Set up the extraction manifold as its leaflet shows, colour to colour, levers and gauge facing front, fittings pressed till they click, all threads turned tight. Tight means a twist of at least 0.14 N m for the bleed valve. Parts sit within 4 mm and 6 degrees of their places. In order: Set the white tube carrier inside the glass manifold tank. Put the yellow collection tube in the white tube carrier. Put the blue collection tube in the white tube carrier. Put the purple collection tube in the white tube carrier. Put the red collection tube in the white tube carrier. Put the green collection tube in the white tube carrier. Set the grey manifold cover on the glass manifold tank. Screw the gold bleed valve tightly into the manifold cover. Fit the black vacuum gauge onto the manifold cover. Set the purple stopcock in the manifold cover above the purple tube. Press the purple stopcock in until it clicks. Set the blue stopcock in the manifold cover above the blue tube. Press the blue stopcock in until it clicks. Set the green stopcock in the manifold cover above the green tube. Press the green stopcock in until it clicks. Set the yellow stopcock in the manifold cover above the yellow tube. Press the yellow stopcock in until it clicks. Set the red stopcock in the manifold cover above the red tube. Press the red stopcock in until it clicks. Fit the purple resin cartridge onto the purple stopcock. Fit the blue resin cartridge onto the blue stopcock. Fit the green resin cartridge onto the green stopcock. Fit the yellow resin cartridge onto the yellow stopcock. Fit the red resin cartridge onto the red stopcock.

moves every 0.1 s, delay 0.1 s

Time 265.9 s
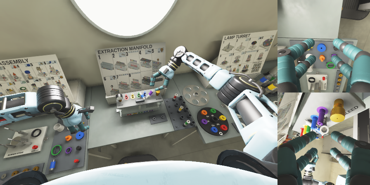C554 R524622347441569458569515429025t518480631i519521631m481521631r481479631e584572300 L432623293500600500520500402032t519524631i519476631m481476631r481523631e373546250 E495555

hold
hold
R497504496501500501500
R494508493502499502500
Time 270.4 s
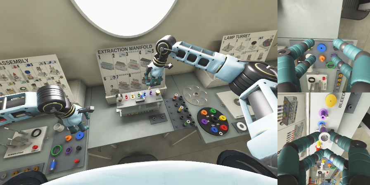C554 R515613347482598494532500405008t519489630i519513631m481505628r481496628e587559302 L432623293500600500520500402032t519524631i519476631m481476631r481523631e373546250 E495555

R497506503501512482500
R498509502501508489500
R500508500
hold
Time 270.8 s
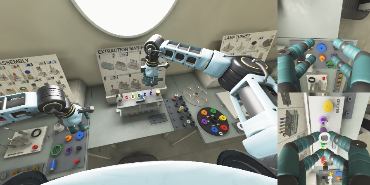C554 R514614348500600496519496402008t519489630i519513631m481505628r481496628e578557306 L432623293500600500520500402032t519524631i519476631m481476631r481523631e373546250 E495555

R502502498500500499500
hold
R501500499
hold
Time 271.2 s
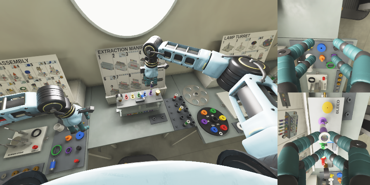C554 R514615348501600496518496402008t519489630i519513631m481505628r481496628e577557306 L432623293500600500520500402032t519524631i519476631m481476631r481523631e373546250 E495555

hold
R500503499500500499500
R499506498499500498500
R499508498
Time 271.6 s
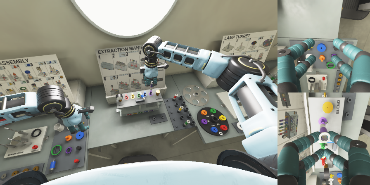C554 R514616348502600495519495402008t519489630i519513631m481505628r481496628e577557307 L432623293500600500520500402032t519524631i519476631m481476631r481523631e373546250 E495555

R500507499499500498500
R500505499
Rt500522489i500463474
hold
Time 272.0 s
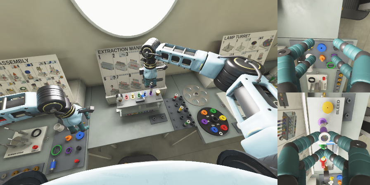C554 R514618348504600494519494402008t519489630i519513631m481505628r481496628e575558307 L432623293500600500520500402032t519524631i519476631m481476631r481523631e373546250 E495555

hold
hold
R502504499
R502508499
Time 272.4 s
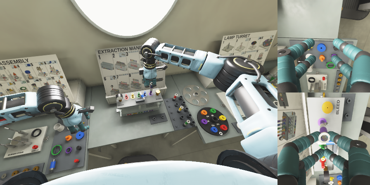C554 R514618348504600494518494402008t519489630i519513630m481505628r481496628e575558307 L432623293500600500520500402032t519524631i519476631m481476631r481523631e373546250 E495555

R502511499
R502512499
R501512499
hold
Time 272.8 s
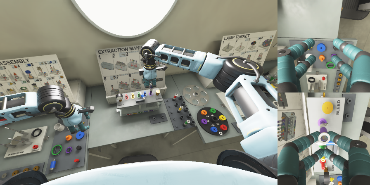C554 R514619348504600495518494402007t519489630i519512630m481505628r481496628e575559308 L432623294500600500520500402032t519524631i519476631m481476631r481523631e373546251 E495555

Rt500524487i500465477
hold
hold
R505511499
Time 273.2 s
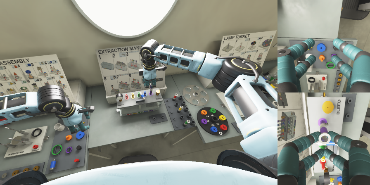C554 R514619349505600495518494402007t519490629i519513630m481505628r481496628e574559308 L432623294500600500520500402032t519524631i519476631m481476631r481523631e373546251 E495555

R506513499
hold
R504510499
hold
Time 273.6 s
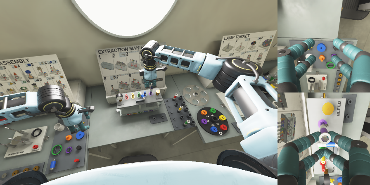C554 R514620349505600495518494402007t519490629i519513630m481505628r481496628e575559308 L432623294500600500520500402032t519524631i519476631m481476631r481523631e373546251 E495555

hold
R502507499t500512495i500480491m500485492r500515492
R502505499t500500501i500499500m500499500r500499500
R501502499t500498500i500502500m500502500r500498500
R501500499t500496500i500503500m500504500r500496500
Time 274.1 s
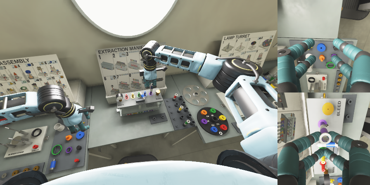C554 R515621349505600495518494402009t519490629i519515631m481506628r481495628e575559308 L432623294500600500520500402032t519524631i519476631m481476631r481523631e373546251 E495555

R501497498t500493500i500506500m500509501r500492501
R501494498t500491501i500506500m500510502r500490502
R501486498t500494501i500503500m500509502r500490502
R500479498m500506501
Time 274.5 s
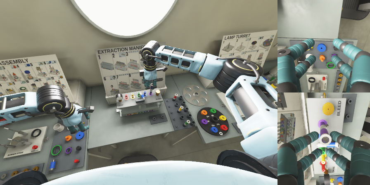C554 R514620348504600494519494402022t519482630i519520631m481513629r481487629e575559307 L432623293500600500520500402032t519524631i519476631m481476631r481523631e373546250 E495555

R500473496502495500500t500500501m500504501r500495501
R499473493503488499500t500500501
R498480488506478498500
R496490484509469498500
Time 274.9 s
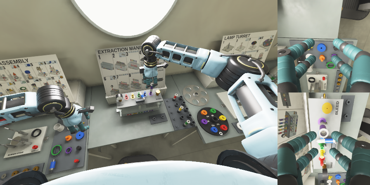C554 R514614347504600496523495403025t519480631i519521631m481519631r481480631e576556307 L432623293500600500520500402032t519524631i519476631m481476631r481523631e373546250 E495555

R496499481511464498500m500501500
R496505481512461499500
R497509481512460500500e517499494
R498512481512460502500e521499492
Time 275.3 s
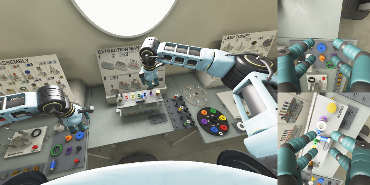C554 R513612343506599509555504416025t519480631i519521631m481520631r481480631e580555306 L432623293500600500520500402032t519524631i519476631m481476631r481523631e373546250 E495555

R499514481511460503500
R500515481511460505500
R500517482510461506500
R500518484510461507500
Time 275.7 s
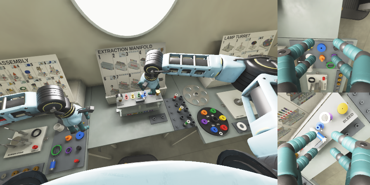C554 R512616338497597522584514448025t519480631i519521631m481520631r481480631e587555303 L432623293500600500520500402032t519524631i519476631m481476631r481523631e373546250 E495555

R501519485509461508500
R501520486508461509500
R501522487507462510500
R501524489506465510500
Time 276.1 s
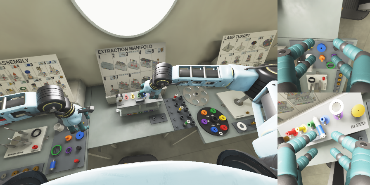C554 R511621333479594527596525489025t519480631i519521631m481520631r481480631e595557298 L432623293500600500520500402032t519524631i519476631m481476631r481523631e373546250 E495555

R501522492505474508500
R501518495503484505500
R501511497
hold
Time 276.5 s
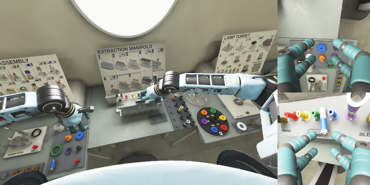C554 R511628331463590523592533521025t519480631i519521631m481520631r481480631e601561293 L432623293500600500520500402032t519524631i519476631m481476631r481523631e373546250 E495555

hold
hold
hold
R498505500499498498500
R496509502498497497500
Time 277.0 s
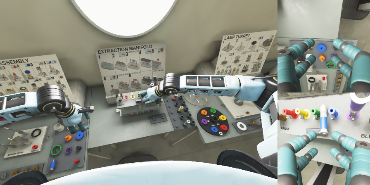C554 R511630330461590522591533524025t519480631i519521631m481520631r481480631e601561292 L432623293500600500520500402032t519524631i519476631m481476631r481523631e373546250 E495555

R494514503498497496500
R493516504
R494515503500499499500
R495513502
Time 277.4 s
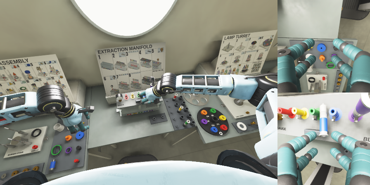C554 R509633331464591519592531525025t519480631i519521631m481520631r481480631e598562295 L432623293500600500520500402032t519524631i519476631m481476631r481523631e373546250 E495555

hold
hold
hold
hold
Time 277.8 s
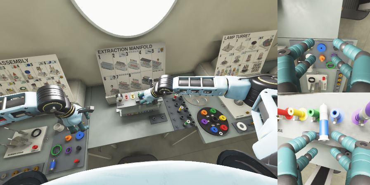C554 R508637332464591519592531526025t519480631i519521631m481520631r481480631e596564295 L432623293500600500520500402032t519524631i519476631m481476631r481523631e373546250 E495555

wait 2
Rt500506500i500495500m500495500r500505500
Ri500489500m500490500r500510500
Rt500506500i500490500m500495500r500504500
Rt500506500i500495500m500495500r500505500
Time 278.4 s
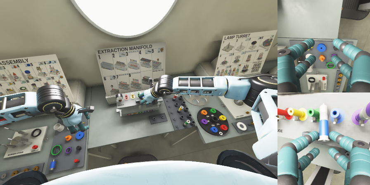C554 R508637332464591520592531526014t519485631i519515631m481515631r481485631e596564295 L432623293500600500520500402032t519524631i519476631m481476631r481523631e373546250 E495555

Rt500503499i500498499m500497499r500503499
Rt500508496i500490495m500489496r500511496
Rt500512494i500481491m500483492r500517492
Rt500512494i500479489m500483491r500517491
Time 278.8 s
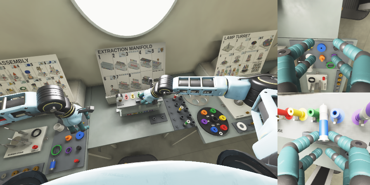C554 R508637332464591520592531526010t519487631i519513631m481508629r481492629e596564295 L432623293500600500520500402032t519524631i519476631m481476631r481523631e373546250 E495555

Rt500512495i500479490m500487493
Rt500510496i500483492m500490495r500510495
Rt500506498i500489496m500496499r500504499
Rt500504499i500491497m500498500r500502500
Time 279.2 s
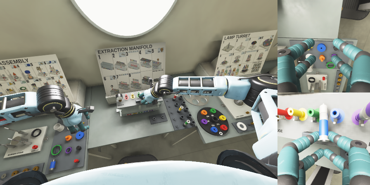C554 R508637332464591520592531526008t519488630i519512630m481506628r481494628e596564295 L432623293500600500520500402032t519524631i519476631m481476631r481523631e373546250 E495555

hold
hold
R501494499t500506498e499494502
R501487499
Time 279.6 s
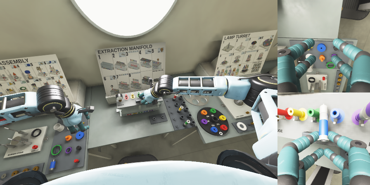C554 R508637332464591520592531526009t519487631i519512630m481507629r481493629e596564295 L432623293500600500520500402032t519524631i519476631m481476631r481523631e373546250 E495555

R502476498500501500500
R504469496499503499500
R508468491496507498500
R514472486494512497500i500490496m500496498r500504498
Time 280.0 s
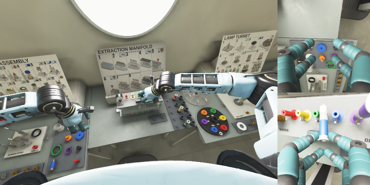C554 R508630332465591520592530524009t519487631i519513630m481507629r481493629e597561295 L432623293500600500520500402032t519524631i519476631m481476631r481523631e373546250 E495555

R519480482491517496500t500508497i500488495m500494497r500506497
R524488479488520495500t500509497i500486494m500492496r500508496
R526496479486521495500t500510496i500484493m500490495r500510495
R528501480484521495500t500511495i500482491m500489494r500511494
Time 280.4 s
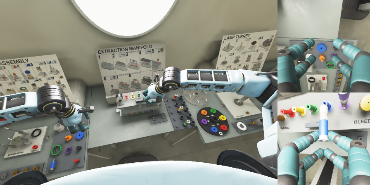C554 R514624326471594517596528505008t519488631i519512630m481506629r481494628e601558293 L432623293500600500520500402032t519524631i519476631m481476631r481523631e373546250 E495555

R529506481482521496500t500512494i500480490m500487493r500513493
R529508482481520497500
R530510484480519499500t500512495
R530511487479518500500t500509496i500483492m500490495r500510495
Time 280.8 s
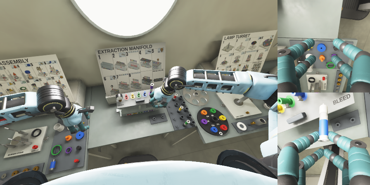C554 R523626320477597504595523479007t519489630i519512630m481506628r481494628e605557290 L432623293500600500520500402032t519524631i519476631m481476631r481523631e373546250 E495555

R531512489479518502500t500505498i500489496m500496498r500504498
R532512492479518503500t500504499i500491497m500498499r500502499
R533512493479518504500
R534512495479518505500i500491497
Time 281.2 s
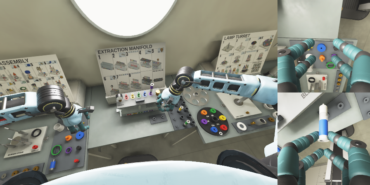C554 R532630317474596487588518456009t519487630i519512630m481506628r481494628e609558285 L432623293500600500520500402032t519524631i519476631m481476631r481523631e373546250 E495555

R534512497479518506500t500506498
R535513498480519507500
R536513500481520508500
R537513501483521509500
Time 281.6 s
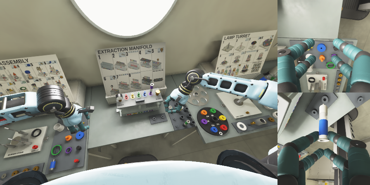C554 R543633316463589472576511436009t519487631i519512631m481506629r481493628e613559279 L432623293500600500520500402032t519524631i519476631m481476631r481523631e373546250 E495555

R538512502484522510500
R538512502485523511500
R538512503487524511500
R539513503488525511500
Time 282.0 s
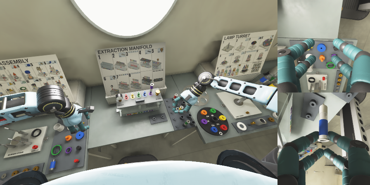C554 R554637316447578468558506419009t519487631i519512631m481506629r481493628e616561274 L432623293500600500520500402032t519524631i519476631m481476631r481523631e373546250 E495555

R539514503490526511500
R538515503492526511500
R534516502494524509500
R527517501496520507500
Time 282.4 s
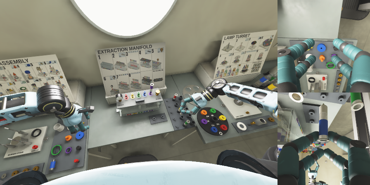C554 R565641318430567477533502405009t519487631i519512631m481506629r481493628e618562269 L432623293500600500520500402032t519524631i519476631m481476631r481523631e372546250 E495555

R518516500498513504500
R509514499499507502500
R503509499
hold
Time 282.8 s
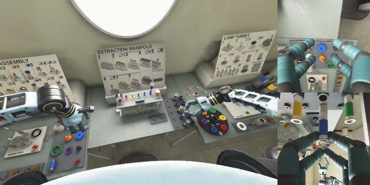C554 R571646318424563485519500402009t519487631i519512631m481506629r481493628e619563267 L432623293500600500520500402032t519524631i519476631m481476631r481523631e372546250 E495555

hold
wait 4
R498499500
hold
hold
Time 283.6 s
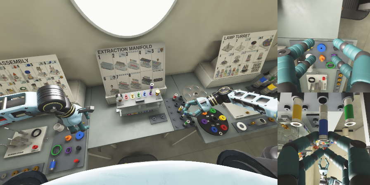C554 R571647318424563486518500402009t519487631i519512631m481506629r481493628e618564267 L432623293500600500520500402032t519524631i519476631m481476631r481523631e372546250 E495555

hold
hold
R498503498501500498500
R497507498501500496500
R497510498
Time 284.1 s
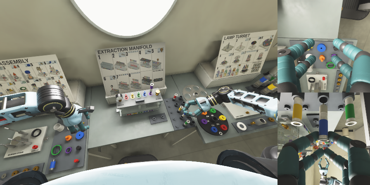C554 R571647318424563486518500402009t519487631i519512631m481506629r481493628e618564267 L432623293500600500520500402032t519524631i519476631m481476631r481523631e372546250 E495555

R498512498e497502506
R499512499
R499512499
R500512499
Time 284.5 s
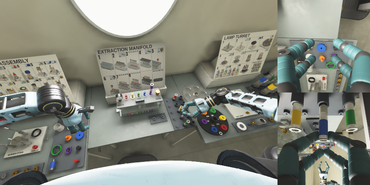C554 R570651318426565486518500402009t519487631i519512631m481506629r481493628e618565268 L432623293500600500520500402032t519524631i519476631m481476631r481523631e372546250 E495555

R500511499
R500508499
hold
hold
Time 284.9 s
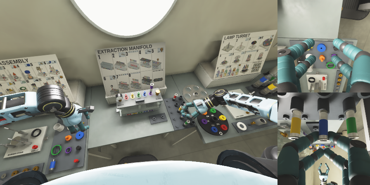C554 R570654318426565486518500402009t519487631i519512631m481506629r481493628e617566270 L432623293500600500520500402032t519524631i519476631m481476631r481523631e372546250 E495555

hold
hold
Rt500503499i500495498m500499499r500501499
Rt501500500i500499500m500499500r500499500
R500500499t500498500i500502500m500502500r500498500
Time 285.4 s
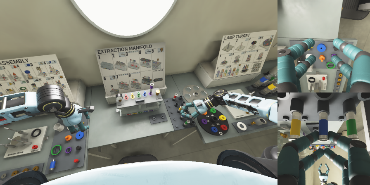C554 R570655318426566486518500402009t519487631i519512631m481507629r481493628e617566270 L432623293500600500520500402032t519524631i519476631m481476631r481523631e372546250 E495555

Rt500496500i500504500m500504500r500496500
Rt499494500i500507500m500509501r500492501
Rm500510502r500491502
Rt500497500m500508502r500492502
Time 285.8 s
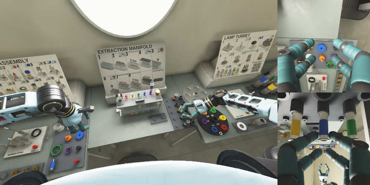C554 R570655318426566486518500402019t519482631i519517631m481512629r481488629e616566270 L432623293500600500520500402032t519524631i519476631m481476631r481523631e372546250 E495555

Rm500506501
Rr500496501
hold
R498500499501500495500
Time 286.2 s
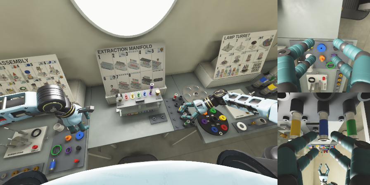C554 R570655318426566486518500402024t519480631i519520631m481519631r481481631e616566270 L432623293500600500520500402032t519524631i519476631m481476631r481523631e372546250 E495555

R497500498503500486500
R496500498504500477500
R495500498506501472500m500500501
R494500498506501470500
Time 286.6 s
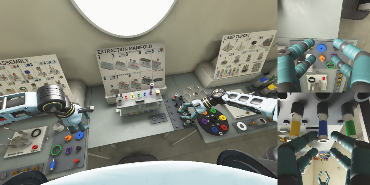C554 R570656318434574487519499402024t519480631i519520631m481520631r481480631e618564268 L432623293500600500520500402032t519524631i519476631m481476631r481523631e372546250 E495555

R494500499507501470500
R494500500507501469500
R495501500507500469500
R495502500506500469500
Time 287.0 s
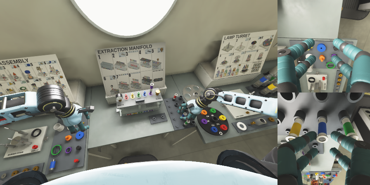C554 R569656317465593493518499402024t519480631i519520631m481520631r481480631e619560268 L432623293500600500520500402032t519524631i519476631m481476631r481523631e372546250 E495555

R496503500506501469500
R497502501506501474500
R498501501505501482500
hold
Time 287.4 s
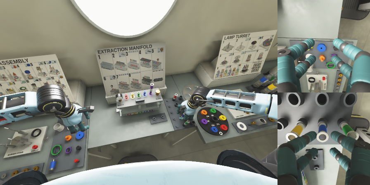C554 R568658317492600497517499402024t519480631i519520631m481520631r481480631e617560272 L432623293500600500520500402032t519524631i519476631m481476631r481523631e373546250 E495555

hold
hold
hold
hold
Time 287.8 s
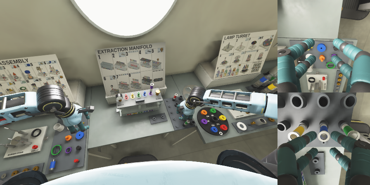C554 R568658318500600500517500401024t519480631i519520631m481520631r481480631e616561274 L432623293500600500520500402032t519524631i519476631m481476631r481523631e372546250 E495555

R501500499t500505500i500495500m500494500r500505500
R502500499
Rt500505500i500495500m500494500r500505500
Rt500505500i500495500m500494500r500505500
Rt500505500i500495500r500505500
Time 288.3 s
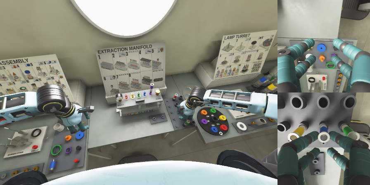C554 R568658318500600500517500401015t519485631i519516631m481515631r481484631e616561274 L432623293500600500520500402032t519524631i519476631m481476631r481523631e373546250 E495555

Rt500499500i500499500r500505500
Rt500509496i500485493m500486493r500513494
Rt500518491i500472485m500474485r500524486
Rt500524486i500465477m500468477r500530479
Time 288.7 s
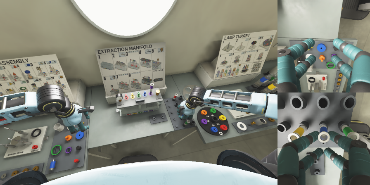C554 R569658318500600500517500401010t519487631i519513631m481506629r481493629e616561274 L432623293500600500520500402032t519524631i519476631m481476631r481523631e373546250 E495555

Rt500524487i500465477
Ri500464476r500528480
Rm500471479
R500498499
R500491499
